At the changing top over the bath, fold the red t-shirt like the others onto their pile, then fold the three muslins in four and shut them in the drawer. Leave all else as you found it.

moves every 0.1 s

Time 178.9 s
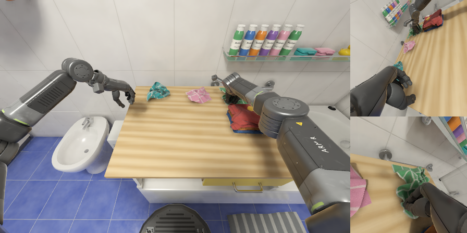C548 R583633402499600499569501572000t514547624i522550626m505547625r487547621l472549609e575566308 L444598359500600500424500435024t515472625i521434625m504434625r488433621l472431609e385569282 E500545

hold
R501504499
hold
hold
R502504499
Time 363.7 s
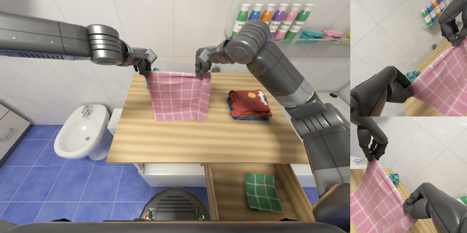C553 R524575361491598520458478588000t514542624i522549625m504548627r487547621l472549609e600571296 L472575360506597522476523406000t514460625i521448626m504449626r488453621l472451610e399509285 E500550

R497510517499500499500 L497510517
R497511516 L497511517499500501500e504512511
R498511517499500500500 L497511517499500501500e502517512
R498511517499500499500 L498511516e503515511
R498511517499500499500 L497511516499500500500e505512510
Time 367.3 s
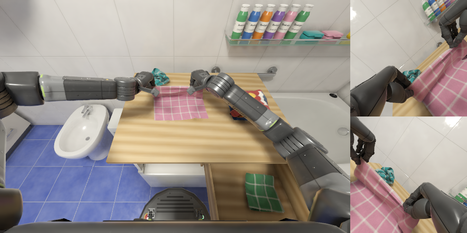C553 R523606378487591540471458586000t514542624i522549625m504548627r487547621l472549609e595592288 L471607375510591541477542412000t514460625i521448626m504449626r488453621l472451610e397544296 E500550

R502508479506502502500 L501508478506500498500
R503509480505501502500 L502510479506500499500
R503512479505501501500 L503513478505500499500
R503513479505502501500 L503513479505500499500e496516496
R503515479505502501500 L502514479505500498500e497516496
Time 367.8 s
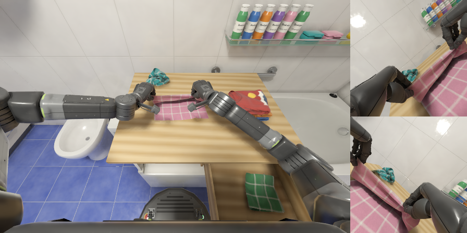C553 R524611369485586548474449582000t514542624i522549625m504548626r487547621l472549609e599601278 L472611366512587549478550416000t514460625i521448626m504449626r488453621l472451610e392554293 E500550

R502514480505501502500 L502513480505500498500
R502514481504501501500 L502514481504500499500
R503515482503501501500 L503515481503500500500
R503515483503501501500 L502516482503500500500
R502516483503501501500 L502516483503500499500
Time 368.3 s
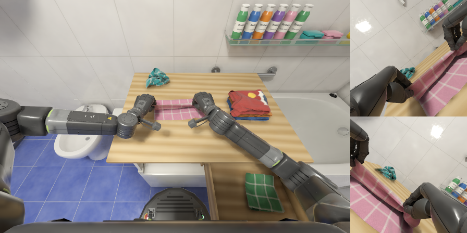C553 R525619360484582555478443579000t514542624i522549625m504548626r487547621l472549609e601608266 L473619356513583555479557420000t514460625i521448626m504449626r488453621l472451610e391562291 E500550

R502516484 L502516484
R502514486e502505485 L502514486e502510499
R502512489e503503489 L502512489e502507500
R501510492e501503492 L501509492e502506500
R501507495e500503494 L501507495
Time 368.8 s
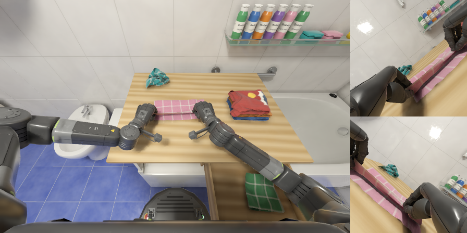C553 R526627353484581556479441578000t514542624i522549625m504548626r487547621l472549609e602611259 L474627350514581557480558421000t514460625i521448626m504449626r488453621l472451610e392568290 E500550

R501503497e500501497 L501503497
R500501498e500500498 L500502498
hold
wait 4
R500499500
hold
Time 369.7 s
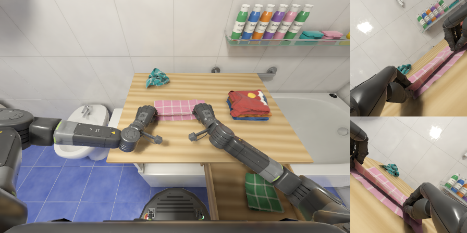C553 R526628352484581556479441578000t514542624i522549625m504548626r487547621l472549609e602612258 L474628349514581557480558421000t514460625i521448626m504449626r488453621l472451610e392569290 E500550

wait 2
Rt502510496i499495498m500497497r500502501l500501500 Lt501488496i500509497m500503498r500499500l500498500
Rt501501498i500503500m500505498r500508501l498507501 L500498499t501497498i500501499m500496499r499492501l499494500
Rt501491500i500510501m500515501r499515501l499514501 Lt501507500i500489501m500489500r500485501l499488500
Rt501487500i500510499m500515500r500512500l500517500 Lt500511500i500488500m500487500r500487500l499486500
Rt501487501i500513500m500513500r501508499l501511500 Lt500512500i500488499l500490500
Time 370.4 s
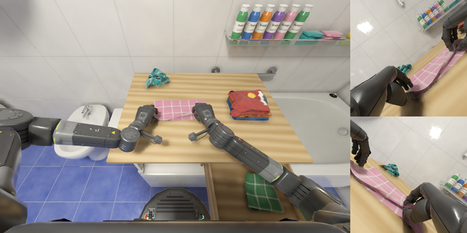C553 R526628352484581556479441578010t515534624i521557625m504562626r487560622l472564610e602612258 L474628349514581557480558421014t515467625i521438626m504438625r488440622l471439610e392569290 E500550

Rt500493501m500505499r501506499l501506499 Lt500507500i500495499r500494500l500493500
R500498499t500498500r500504500 Lr500496500l501496500
Rm500499500
hold
R501498499 L500498498t500499500
hold
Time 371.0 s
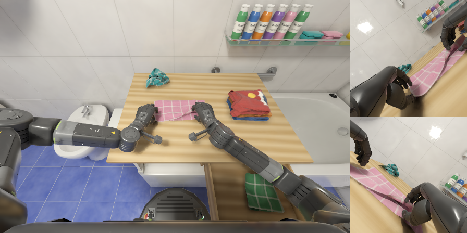C553 R526628352484581556479441578019t515530624i522564626m504564625r487565622l472567609e602611258 L474628349514581557480558421021t515471625i521435625m504436625r488435622l472433610e392569290 E500550

R500498498 L500497498
R500498498
R500498498
R500498499 L500498499
hold
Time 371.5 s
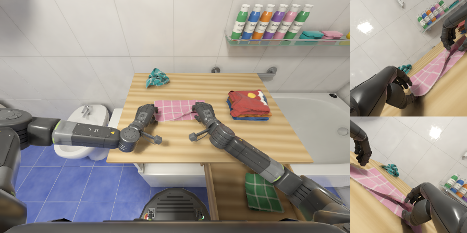C553 R526627352484581556479441578019t515530624i522564626m504564625r487565622l472567609e602611258 L474627348514581557480558421020t515471625i521435625m504436625r488435622l472433609e392569290 E500550

hold
hold
R500498497t500495500i499505500m500505500r500505500l500505500 L500499497t500503500i500497500m500497500r500497500l500497500
R501497495t500490500i499510500m500510500r500510500l500510500 L499497494
R502495490 L498495490i500498500
R503493487 L497493487
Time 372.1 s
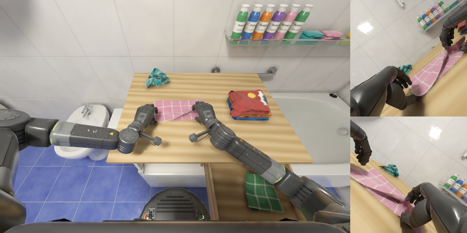C553 R526626350484581556479441578035t515522624i521572626m504572625r487573622l472575609e603611257 L474626346514581557480558421026t515473625i521433625m504433625r487432622l472431609e391568289 E500550

R503491489500498499500 L496492489
R503490493499496499500 L495491494
R503489497497494498500 L494490498
R503489498496492498500 L493490499
R503489499496492497500 L493490500500499500500e494491497
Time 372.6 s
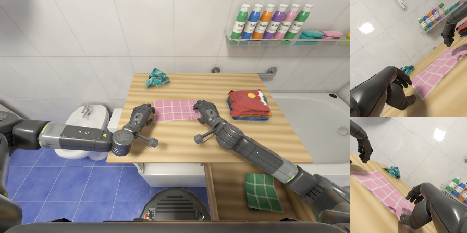C553 R528622346482583553471444578039t515520624i521574626m504574625r487575622l472577609e609605258 L471622343514581557480558421026t515473625i521433625m504433625r487432622l472431609e387566286 E500550

R503490498496492498500 L493490500e494491497
R503489499496491498500 L493490500e494493496
R503489499497491498500 L493490500501499500500e493494495
R503489499497491498500 L493490500e494494495
R503490499496492498500 L493490500e493493494
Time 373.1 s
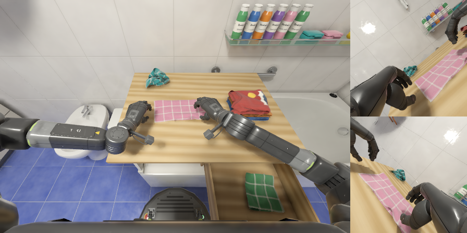C553 R529617346478587544457451576039t515520624i521574626m504574625r487575622l472577609e617594263 L467617344513581557481559421026t515473625i521433625m504433625r487432622l472431609e384562284 E500550

R503491500496492497500 L493490500e494493494
R502491500496492497500 L492491501500499500500
R502491500496491498500 L492491501
R503492499496491498500 L493491501
R502491500497492498500 L493491501500499500500
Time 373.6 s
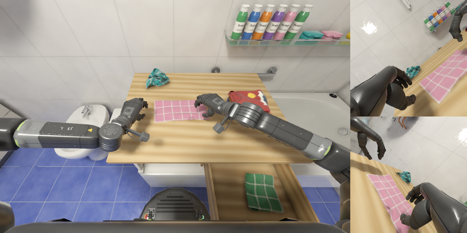C553 R530613345476591535444458572039t515520624i521574626m504574625r487575622l472577609e621583268 L464613344513581558482559421026t515473625i521433625m504433625r487432622l472431609e381560281 E500550

R502491500497492498500 L492492501
R501493500496492498500 L492492502
R502494500496492498500 L492492503
R501494500496492498500 L493493503500499499500
R501494500497492498500e501484508 L493494503
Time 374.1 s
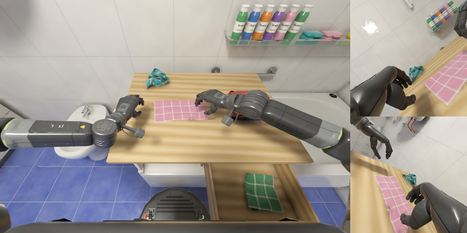C553 R531610345476594525433465565039t515520624i521574626m504574625r487575622l472577609e623575272 L460610346512581558483559421026t515473625i521433625m504433625r487432622l472431609e378557278 E500550

R500495500498493498500 L494495502
R500496500498495498500 L496495502
R500498499498497499500 L497496501
R500499499499498500500
L499499500
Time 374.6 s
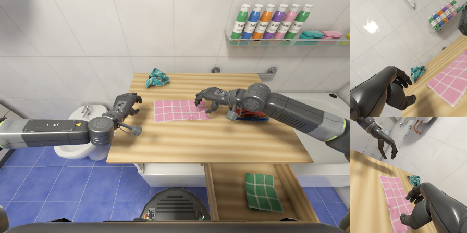C553 R531609345476595520427469561039t515520624i521574626m504574625r487575622l472577609e623571274 L458608347512581558484559421026t515473625i521433625m504433625r487432622l472431609e377556276 E500550

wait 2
L500499499
hold
R499499500t500495501i500505500m500505500r500505500l500505500
R498499501500499499500t500492501i500508500m500508500r500508500l500506500
R497499502499497498500t500492500l500506500
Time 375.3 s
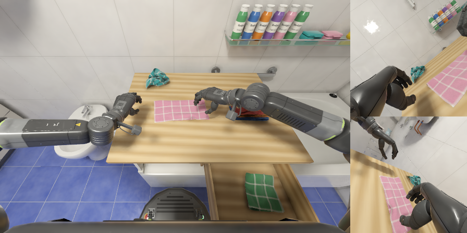C553 R531609346476595520426469560050t515514625i521579626m504580626r487580622l472582609e622571274 L457608347512581558484559421026t515473625i521433625m504433625r487432622l472431609e377556276 E500550

R495499504499495498500l500504500
R492499506499493497500
R490500507499491497500
R488501508498489496500
R488502509498489496500
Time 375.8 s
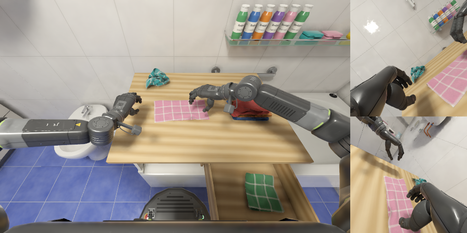C553 R526610349479597513416475548056t515511624i521582626m504582626r487582622l472585609e617571281 L457608347512581558484559421026t515473625i521433625m504433625r487432622l472431609e377556276 E500550

R487502509498489496500
R488502508498489496500
R488503508498489496500
R488503508499489496500
R488503508499489496500
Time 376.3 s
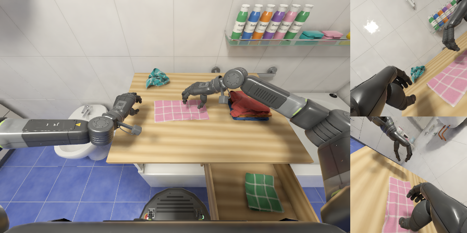C553 R520612354484599507407483531056t515511624i521582626m504582626r487582622l472585609e608572291 L457608347512581558484559421026t515473625i521433625m504433625r487432622l472431609e377556276 E500550

R488504508498489496500
R488505508498490496500
R488505508499490496500
R488506508499489495500
R488508508499489495500
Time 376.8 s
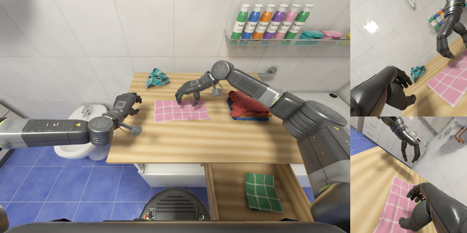C553 R514615358491600501401491513056t515511624i521582626m504582626r487582622l472585609e595572299 L458608347512581558484559421026t515473625i521433625m504433625r487432622l472431609e377556276 E500550

R487510508500490495500
R488511507500490495500
R489511506500490495500
R491510506500492496500
R493507504501494497500
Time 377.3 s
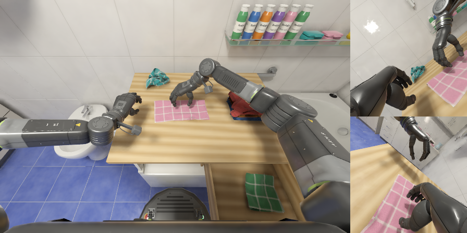C553 R509621362499600500400499497056t515511624i521582626m504582626r487582622l472585609e582572305 L458608347512581558484559421026t515473625i521433625m504433625r487432622l472431609e377556275 E500550

R496504502501496498500
R499502501
hold
hold
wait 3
R501499498
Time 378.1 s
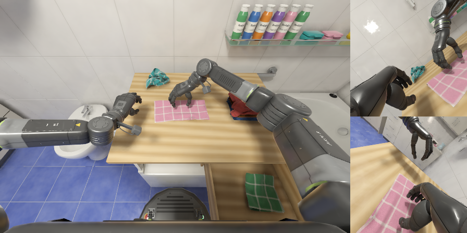C553 R508622362501600500400501494056t515511624i521582626m504582626r487582622l472585609e579572306 L458608347512581558484559421026t515473625i521433625m504433625r487432622l472431609e377556275 E500550

hold
hold
hold
R501502499
R501507499
R501511499500499501500e498503500
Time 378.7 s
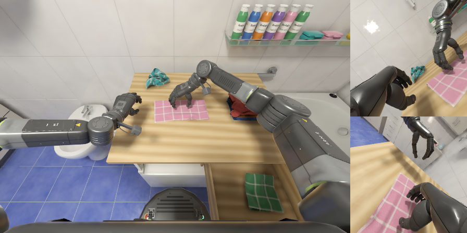C553 R508625362500600500400500494056t515511624i521582626m504582626r487582622l472585609e579573306 L458608347512581558484559421026t515473625i521433625m504433625r487432622l472431609e377556275 E500550

R501512499
R501511499
R500509498
hold
R501501499
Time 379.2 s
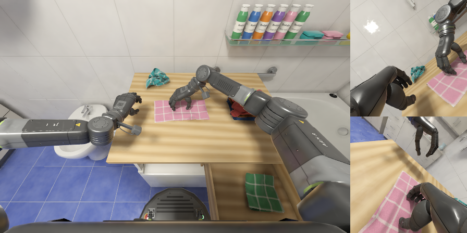C553 R508629362500600500400500493056t515511624i521582626m504582626r487582622l472585609e578575305 L458608347512581558484559421026t515473625i521433625m504433625r487432622l472431609e377556275 E500550

hold
hold
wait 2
R501501499499500500500
R501503499
R500504499
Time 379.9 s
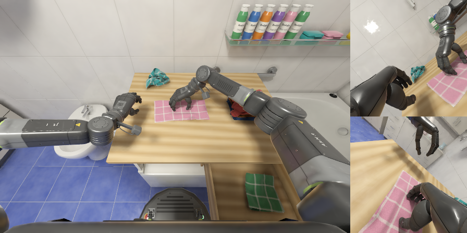C553 R508630362500600499400500493056t515511624i521582626m504582626r487582622l472585609e577575305 L458608347512581558484559421026t515473625i521433625m504433625r487432622l472431609e377556275 E500550

R500503499
R500503499
R501504499
Ri501501499
R501504499t500501500m500501500
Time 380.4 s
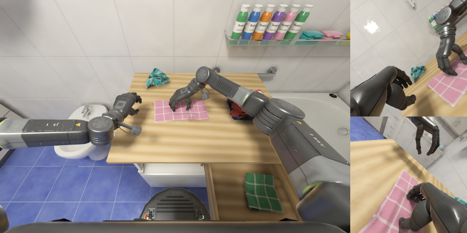C553 R508631362499600500400499493056t515511624i521581626m504582625r487582622l472585609e577576306 L458608347512581558484559421026t515473625i521433625m504433625r487432622l472431609e377556276 E500550

hold
R501504499i500501500
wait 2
Rt500507500i500494500m500495500r500494500l500495500
Rt500512500i500488500m500489500r500489500l500489500
Rt500513500i500488500m500489500r500488500l500489500
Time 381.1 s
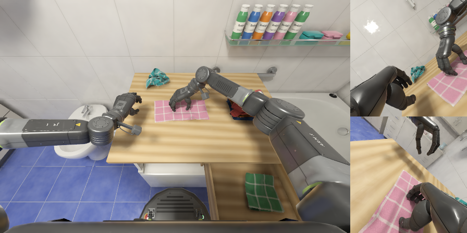C553 R508631362500600500400500493050t515513624i521578625m504578625r487577622l473580609e577575306 L458608347512581558484559421026t515473625i521433625m504433625r487432622l472431609e377556276 E500550

R501504499500500500500t500512500i500489500m500489500r500488500l500489500
Rt500511500i500489500m500489500r500488500l500489500
R500503498t500511500i500490500m500490500r500494500l500490500
Rt500511500i500496500m500496500r500495500l500495500
R501504498t500505500r500496500l500496500
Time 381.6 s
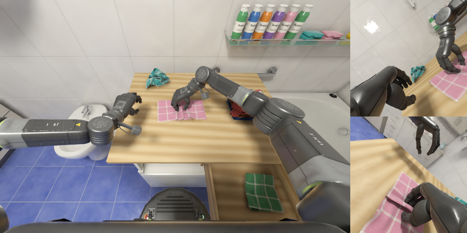C553 R508631362500600500400500493021t515526625i521562625m504562625r487563622l473564609e577575306 L458608347512581558484559421026t515473625i521433625m504433625r487432622l472431609e377556276 E500550

Rt501506499i500497500m500498500r500493500l500494500
Rt501509497i499493499m500496499l500494500
R500503498t501512496i499492498m500495499r500496500
Ri499493498m500496499r500497500l500497500
R502503499i500496499
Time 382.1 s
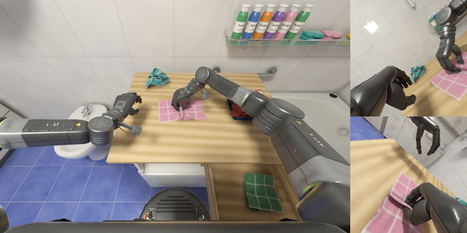C553 R508631362500600500400500493005t515537622i520556624m504558624r487556622l473558609e577576306 L458608347512581558484559421026t515473625i521433625m504433625r487432622l472431609e377556276 E500550

Rt500502500
R502503499t500502500m500499500l500499500
Ri500498500r500499500
R502504499t501503500i500497500m500498500r500498500l500498500
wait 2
Rt500501500i500499500m500498500r500498500l500498500
Rt500499500
Rm500499500
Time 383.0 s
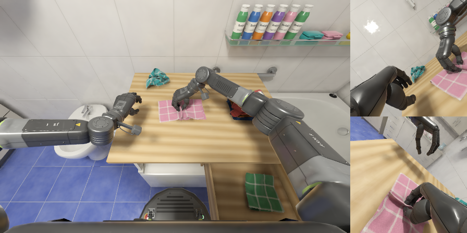C553 R507631362499600500400499493003t516537623i521554624m504555624r487551622l473553610e577576306 L458608347512581558484559421026t515473625i521433625m504433625r487432622l472431609e377556276 E500550

Rt500498501i500500501
hold
Rt500504500i500498500m500498500
R503504498t501508498i500496499m500497500r500499499l500499500
Ri500496498r500498499l500498500
R503503499t501508497i500495498m500496499
Rr500498500l500498500
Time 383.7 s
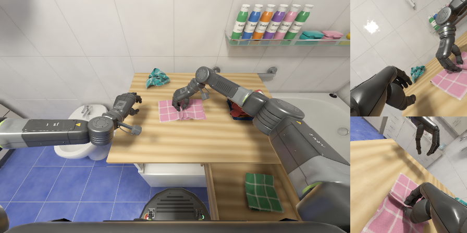C553 R508631362499600500400499493001t516538623i521553625m504554625r487550621l473552610e577576306 L458608347512581558484559421026t515473625i521433625m504433625r487432622l472431609e377556276 E500550

hold
hold
hold
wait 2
R501500498
R502497498
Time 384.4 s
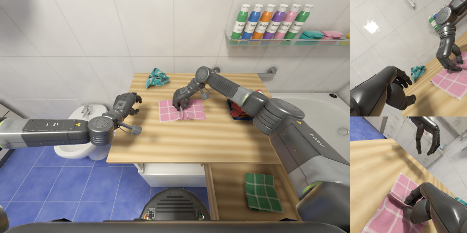C553 R508631362500600500400500493000t516538623i521552624m504553625r487548621l473550610e577576306 L458608347512581558484559421026t515473625i521433625m504433625r487432622l472431609e377556276 E500550

R501492498
R501488498
R501485499
R501485499
R501485499
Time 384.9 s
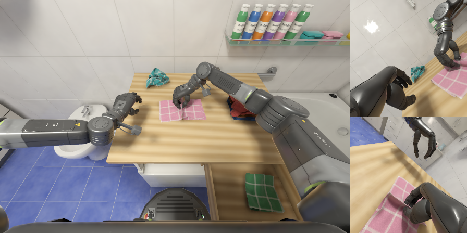C553 R508626362500600500400500493000t516538623i521553625m504553625r487548621l473550610e578573306 L458608347512581558484559421026t515473625i521433625m504433625r487432622l472431609e377556275 E500550

R501486499
R501488499
R501491499
R501495499
hold
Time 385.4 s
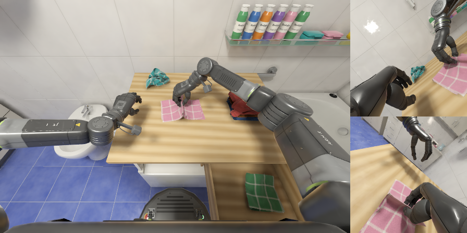C553 R508621362500600500400500493000t516538623i521553625m504553625r487548621l473550610e579571306 L458608347512581558484559421026t515473625i521433625m504433625r487432622l472431609e377556275 E500550

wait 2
R501497499
R501494499
R501490499501501499500
R500487499
R500483498500500500500
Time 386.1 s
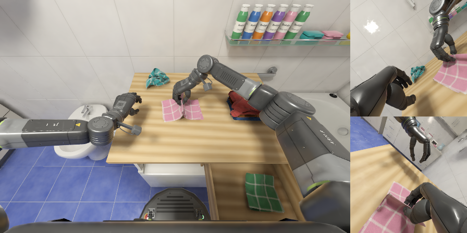C553 R508618362501600500400501494000t516538623i521553625m504553625r487548621l473550610e580570306 L458608347512581558484559421026t515473625i521433625m504433625r487432622l472431609e377556275 E500550

R501481498
R501479499
R501480499
R501481498e502489502
R501482497e504489501
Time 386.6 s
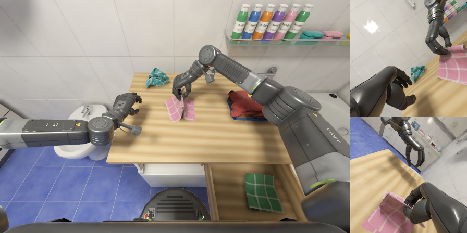C553 R508608361501600500400501494000t516538623i521553625m504553625r487548621l473550610e581565307 L458608347512581558484559421026t515473625i521433625m504433625r487432622l472431609e377556275 E500550

R501483497
R502484496500501501500
R503484494500501502500
R505485492
R507485489500500502500
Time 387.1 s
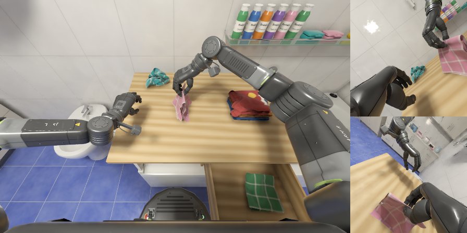C553 R509600359499600500400499495000t516538623i521553625m504553625r487548621l473550610e584562307 L458608346512581558484559421026t515473625i521433625m504433625r487432622l472431609e377556275 E500550

R508485487
R508486485500501502500
R508487485
R508489486
R507491487500500501500
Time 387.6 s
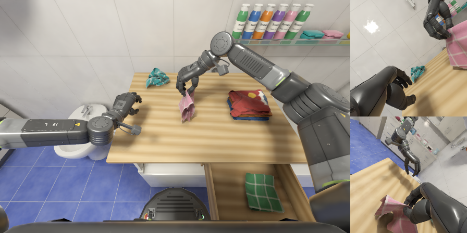C553 R512594353497600500400497496000t516538623i521553625m504553625r487548621l473550610e592561304 L458608346512581558484559421026t515473625i521433625m504433625r487432622l472431609e377556275 E500550

R505493490
R504496494
R502497497499500501500
hold
R501499499500500500500
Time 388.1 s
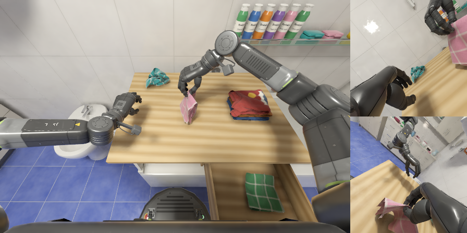C553 R514592350495600500400495496000t516538623i521553625m504553625r487548621l473550610e594561302 L458608347512581558484559421026t515473625i521433625m504433625r487432622l472431609e377556275 E500550

hold
hold
hold
hold
hold
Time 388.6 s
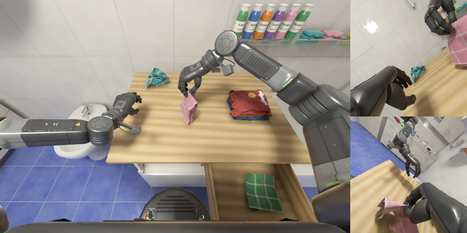C553 R514592350495600500400495496000t516538623i521553625m504553625r487548621l473550610e595561302 L458608346512581558484559421026t515473625i521433625m504433625r487432622l472431609e377556275 E500550

hold
hold
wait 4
R502499498
R503499497
R506499494
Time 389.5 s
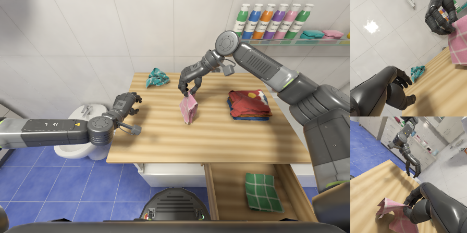C553 R514592349495600500400495496000t516538623i521553625m504553625r487548621l473550610e595561302 L458608346512581558484559421026t515473625i521433625m504433625r487432622l472431609e377556275 E500550

R508499492
R512499489e514498492
R514499487
R518499484500501500500
R520499482
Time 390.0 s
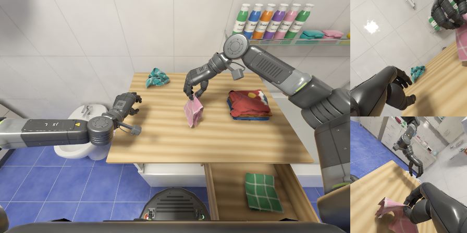C553 R520592344495600500400495496000t516538623i521553625m504553625r487548621l473550610e602561298 L458608346512581558484559421026t515473625i521433625m504433625r487432622l472431609e377556275 E500550

R523499479
R524499477
R525499476500501500500
R526499475
R526499475
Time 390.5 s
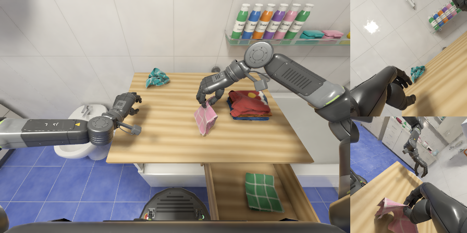C553 R532592333495600501400495498000t516538623i521553625m504553625r487548621l473550610e615561287 L457608347512581558484559421026t515473625i521433625m504433625r487432622l472431609e377556275 E500550

R526499475
R525499475
R525499475499501500500e522493470
R525500474
R525499474
